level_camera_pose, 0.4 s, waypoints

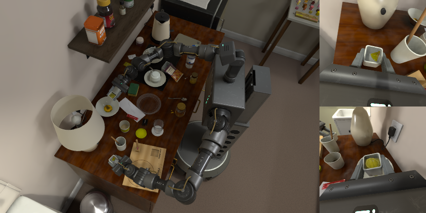R -247 1326 859, -59 36 -73, -81 -25 53, 44. L -203 1409 455, -64 57 52, 63 0 77, 44. Base. Camera 1458, 5 86 51, 100 -6 0
R438832465441536427419475553044 L449852364436557552563500577044 B500500500

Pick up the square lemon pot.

R439838457436533431423468556033 L449858364436558551563500578033
